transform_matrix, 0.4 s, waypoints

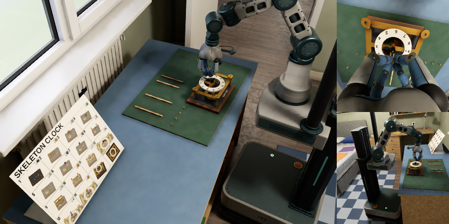R 456 37 153, 0 0 -100, 56 83 0, 8, tips 0 -14 157, 14 0 158, 0 14 157, -14 0 157. Base. Camera -13 1253 1139, 35 -62 -70, -87 -49 0
matrix: -0.827 0.562 0.001 0.456 0.562 0.827 -0.001 0.037 -0.001 0.000 -1.000 0.153; gripper: 0.008; thumb: 0.000 -0.014 0.157; index: 0.014 0.000 0.158; middle: 0.000 0.014 0.157; ring: -0.014 0.000 0.157
base: 0.000 0.000 0.000

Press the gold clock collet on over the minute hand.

matrix: -0.827 0.562 -0.003 0.447 0.562 0.827 -0.002 0.036 0.001 -0.003 -1.000 0.149; gripper: 0.000; thumb: 0.000 -0.011 0.156; index: 0.010 0.000 0.155; middle: 0.000 0.009 0.155; ring: -0.009 0.000 0.155
